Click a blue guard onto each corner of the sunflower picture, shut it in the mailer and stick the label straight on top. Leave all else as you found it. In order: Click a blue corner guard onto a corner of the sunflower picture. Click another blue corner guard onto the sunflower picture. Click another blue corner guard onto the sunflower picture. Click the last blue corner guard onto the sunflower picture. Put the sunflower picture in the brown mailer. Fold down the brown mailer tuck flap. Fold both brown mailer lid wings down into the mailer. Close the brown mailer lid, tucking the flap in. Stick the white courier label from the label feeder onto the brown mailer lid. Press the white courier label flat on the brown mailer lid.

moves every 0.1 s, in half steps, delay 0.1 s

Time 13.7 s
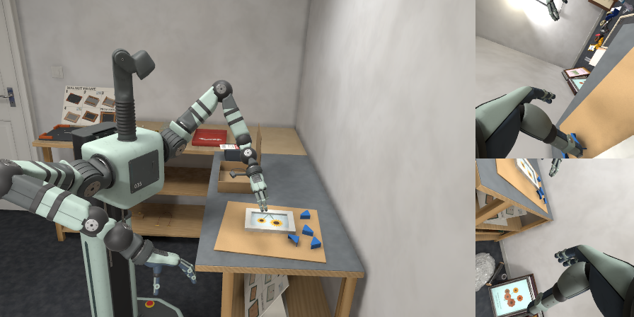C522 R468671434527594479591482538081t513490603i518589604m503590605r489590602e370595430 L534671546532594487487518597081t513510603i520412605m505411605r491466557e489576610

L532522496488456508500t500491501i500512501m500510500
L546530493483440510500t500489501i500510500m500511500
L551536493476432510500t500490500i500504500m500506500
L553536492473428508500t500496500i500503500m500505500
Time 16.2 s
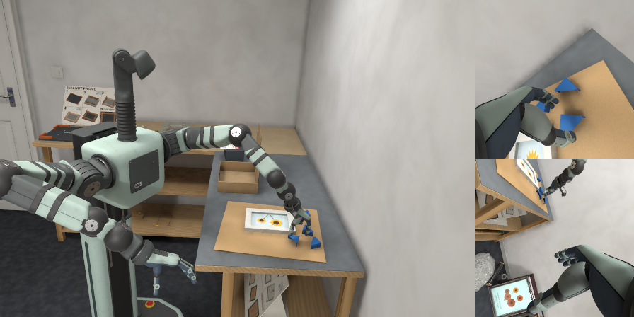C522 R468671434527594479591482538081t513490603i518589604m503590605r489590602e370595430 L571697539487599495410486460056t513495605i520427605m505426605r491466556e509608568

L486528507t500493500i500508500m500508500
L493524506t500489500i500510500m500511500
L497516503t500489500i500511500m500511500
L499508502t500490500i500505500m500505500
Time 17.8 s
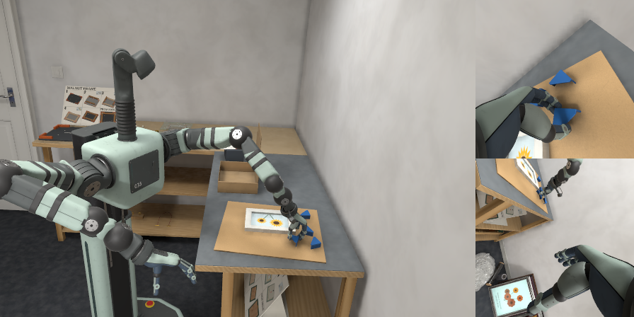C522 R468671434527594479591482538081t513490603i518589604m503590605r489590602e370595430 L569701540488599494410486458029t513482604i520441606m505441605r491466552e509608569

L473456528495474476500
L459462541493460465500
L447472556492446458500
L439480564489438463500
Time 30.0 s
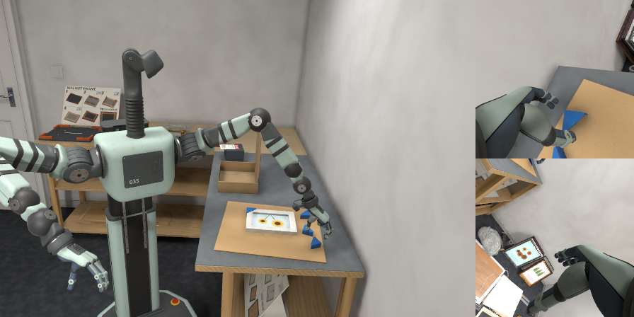C522 R413671430514594468598482490081t513490603i518589604m503590605r489590602e326595473 L589694535488599506408487538056t513495605i520426605m505427605r491466555e527594566

hold
hold
hold
hold
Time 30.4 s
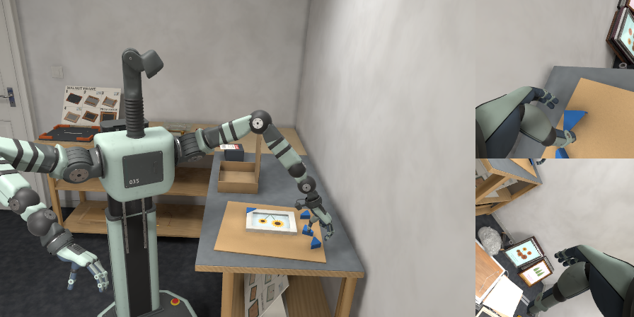C522 R413671430514594468598482490081t513490603i518589604m503590605r489590602e326595473 L589694535487599505409486540056t513495605i520426605m505427605r491466555e527594566

hold
L500498502
L500500502t500498500i500502500m500502500
L498516501t500494500i500506500m500505500
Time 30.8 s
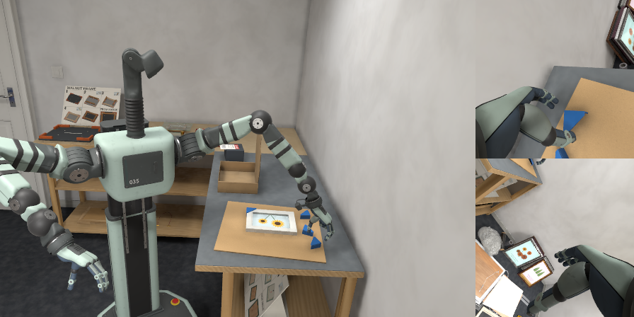C522 R413671430514594468598482490081t513490603i518589604m503590605r489590602e326595473 L589694535487599505409486539055t513495605i520427605m505427605r491466555e527594566

L496534501500498498500t500491500i500509500m500508500
L498538501t500489500i500511500m500510500
L498530501t500489500i500511500m500511500
L498518501500500500500t500499500i500501500m500501500
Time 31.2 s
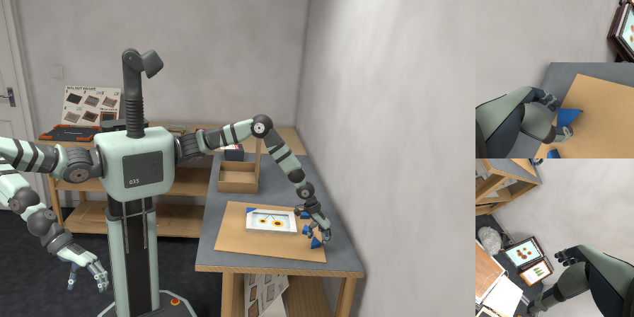C522 R413671430514594468598482490081t513490603i518589604m503590605r489590602e326595473 L589700535488599506409486539037t513485605i520436605m505436605r491466555e528597565

L498508501t500498500i500501500m500501500r500500499
Lt500502500i500502500m500502500r501500500
Li500505500m500505500
Lt500501500
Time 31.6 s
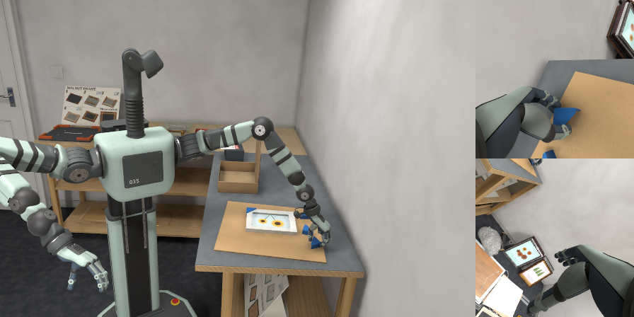C522 R413671430514594468598482490081t513490603i518589604m503590605r489590602e326595473 L589702535487599506409486539031t513484605i520441605m505440605r492466555e529599564

Lt500495499i500501500m500501500
Lt500494499r500500499
Lt500493499r499500498
Li500501499m500501499
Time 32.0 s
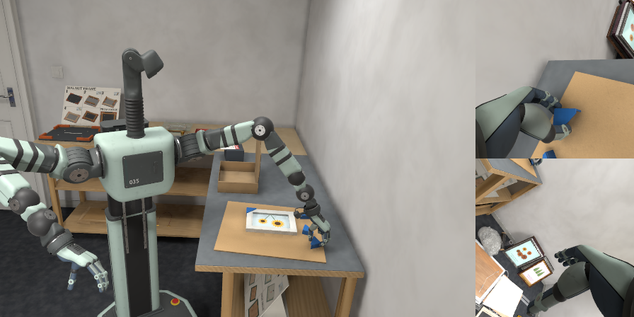C522 R413671430514594468598482490081t513490603i518589604m503590605r489590602e326595473 L589702535487599506409486539029t512482604i520441605m505440605r492466554e529599564

Lr500500498
Lt501497500
hold
hold
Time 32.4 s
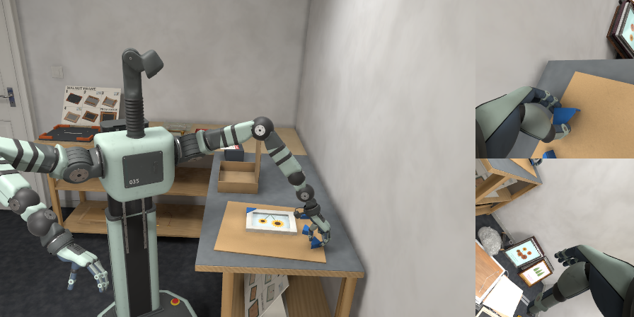C522 R413671430514594468598482490081t513490603i518589604m503590605r489590602e326595473 L589702535487599506409486539029t513482604i520441605m505440605r492466552e529599564

hold
hold
L496498499
hold
hold
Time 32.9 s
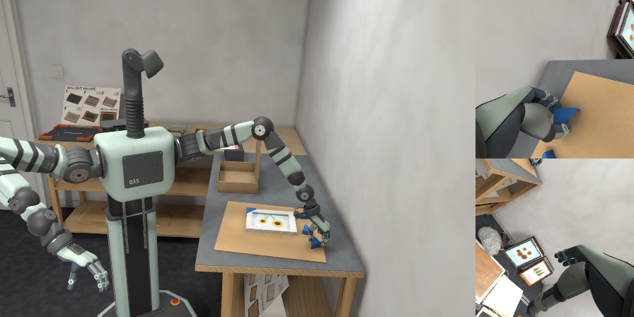C522 R413671430514594468598482490081t513490603i518589604m503590605r489590602e326595473 L589702535487599506409486539029t513482605i520441605m505440605r492466552e529599564

hold
L499480504
L496462509499496496500
L489452526494486482500
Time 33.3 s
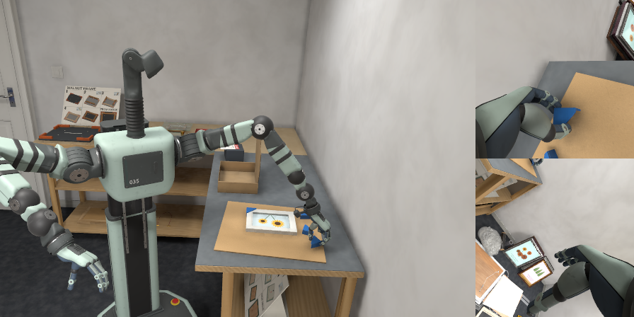C522 R413671430514594468598482490081t513490603i518589604m503590605r489590602e326595473 L589699536488599505408487538029t513482605i520441605m505440605r492466552e528596565

L482452547487474468500
L473460574485458459500
L468472595483446459500
L467484609486438472500
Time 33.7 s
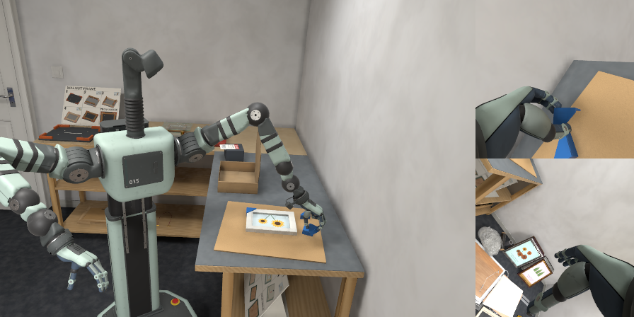C522 R413671430514594468598482490081t513490603i518589604m503590605r489590602e326595473 L585690549515599496402515511029t513482605i520441605m505440605r492466552e523586574

L467494617488434489500
L471500618490432506500
L473504615489434520500
L478512604486442540500e493490529
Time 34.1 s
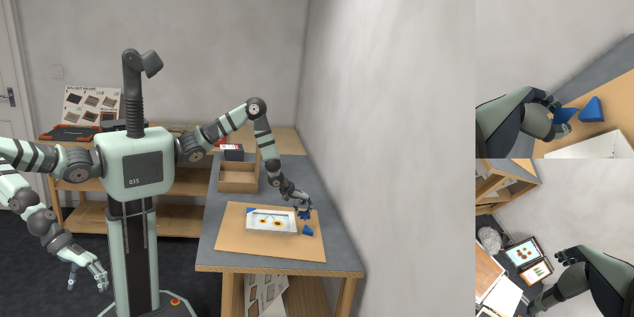C522 R413671430514594468598482490081t513490603i518589604m503590605r489590602e326595473 L579690574516599495408513463029t513482605i520441605m505440605r492466552e522584580

L483518593482452555500e495494511
L489518576482462557500t499496499i499502500r500500499e503506511
L492512556484472548500
L495508530491484529500
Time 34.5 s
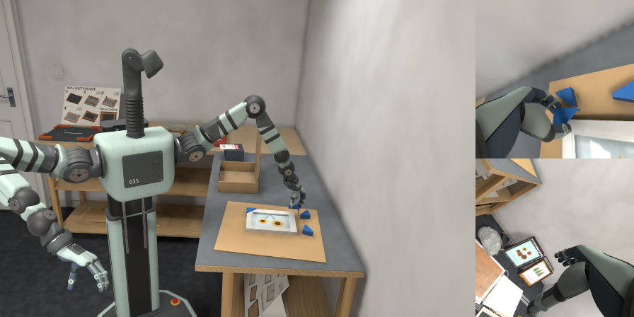C522 R413671430514594468598482490081t513490603i518589604m503590605r489590602e326595473 L576694589482597483425475438029t512482604i520440605m505440605r492466552e522585585

hold
L496498501
hold
hold
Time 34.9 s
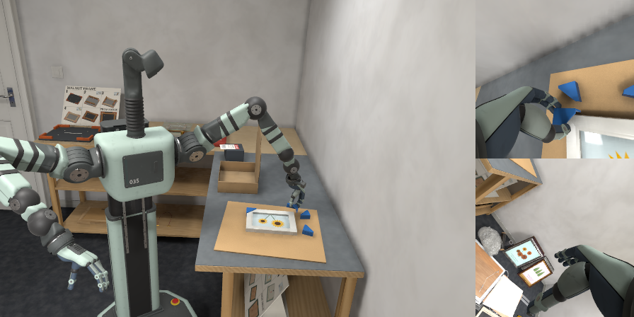C522 R413671430514594468598482490081t513490603i518589604m503590605r489590602e326595473 L575694590478596481428471437029t512482604i520440605m505440605r492466551e523585585

hold
hold
L498512501498498500500
L498528501498496500500
L498536501
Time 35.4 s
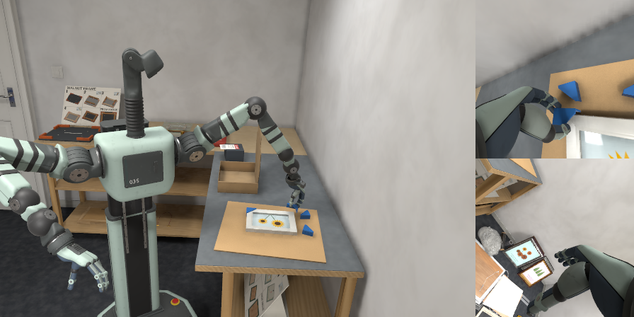C522 R413671430514594468598482490081t513490603i518589604m503590605r489590602e326595473 L575695590478596481428471437029t512482604i520440605m505440605r492466551e523586586

L498532501
L498518501
hold
hold
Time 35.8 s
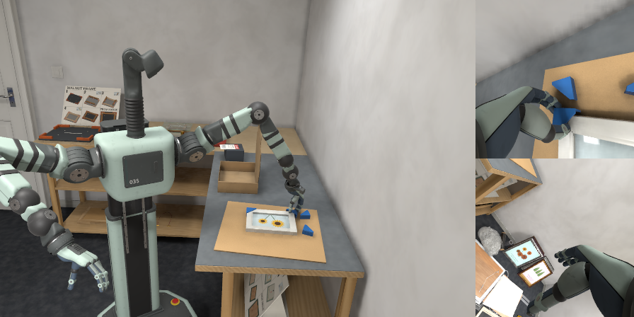C522 R413671430514594468598482490081t513490603i518589604m503590605r489590602e326595473 L575701590478596480429471436029t512482604i520441605m505440605r492466551e526590586

L496498499498502500500t501497500m500501500
L493500496500504500500t500499500i500501500
L487500493t500501500i500499500m500499500
L484498490
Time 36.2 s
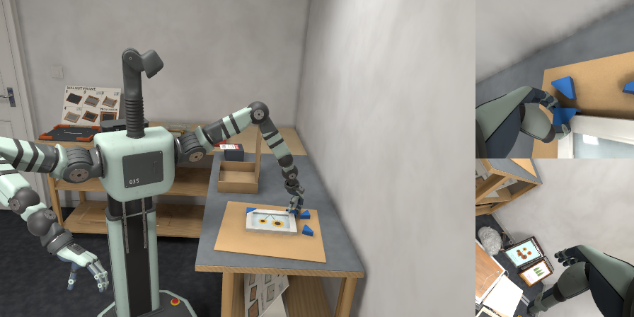C522 R413671430514594468598482490081t513490603i518589604m503590605r489590602e326595473 L574701590478596480428471437030t512482604i520441605m505440605r492466551e525590586

L484498488t500501500i500499500
L486498488t500501500i500499500m500499500
L491496494t500503500i500497500m500497500
L498490501t500504500i500496500m500496500
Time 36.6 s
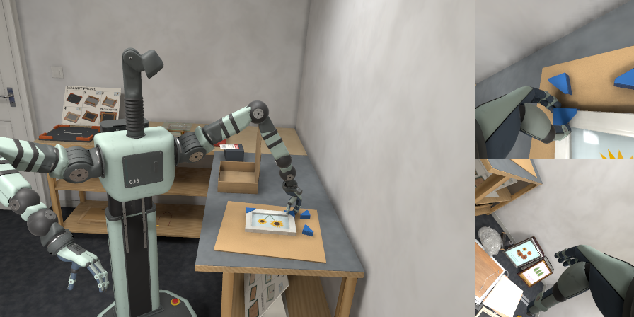C522 R413671430514594468598482490081t513490603i518589604m503590605r489590602e326595473 L572701588478596481428471437033t512483604i520439605m505438605r492466551e525589585

L499480504t500503500m500496500
L498470501m500498500r500500501
L489470493r500500503
L483480487e487480484
